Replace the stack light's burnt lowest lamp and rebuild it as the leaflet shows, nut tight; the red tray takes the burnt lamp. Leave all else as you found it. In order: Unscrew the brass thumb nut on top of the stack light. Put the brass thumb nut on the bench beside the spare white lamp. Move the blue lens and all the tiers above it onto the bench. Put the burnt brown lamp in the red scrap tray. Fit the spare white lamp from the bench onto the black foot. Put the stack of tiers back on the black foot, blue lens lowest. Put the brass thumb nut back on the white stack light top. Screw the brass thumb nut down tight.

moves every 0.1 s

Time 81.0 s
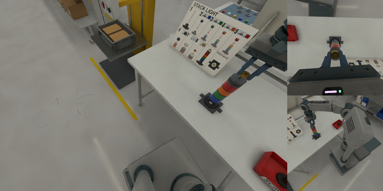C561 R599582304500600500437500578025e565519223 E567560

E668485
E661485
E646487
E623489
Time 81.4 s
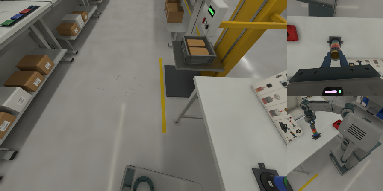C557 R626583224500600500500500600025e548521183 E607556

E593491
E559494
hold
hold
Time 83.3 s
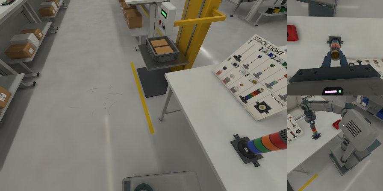C555 R614584280500600500455500590025e563522208 E580554

E316500
E311500
E310500
E312500
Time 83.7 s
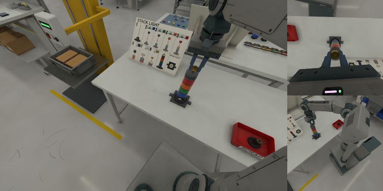C555 R543584343500600500405500532025e558522256 E535554

E318500
E327500
E339500
E355500
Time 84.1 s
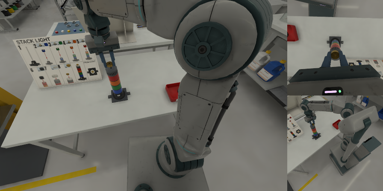C555 R453584340500600500409500459025e523522287 E492554

E373500
E394500
E416500
E441500
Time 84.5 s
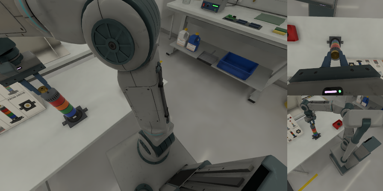C555 R408584308500600500436500423025e494522290 E466554

E465500
hold
hold
hold
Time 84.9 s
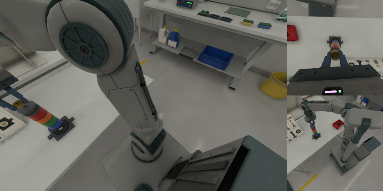C555 R397584292500600500449500414025e484522288 E457554

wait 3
E499500
E487500
E465500
E436500
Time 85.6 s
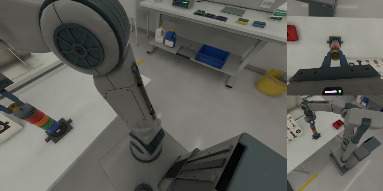C555 R394584287500600500453500412025e482522287 E454554

E406500
E378500
E355500
E339500
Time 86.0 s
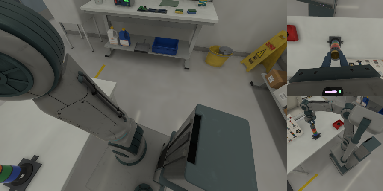C555 R378584233500600500496500400025e457522272 E429554

E331500
E330500
E337500
E351500
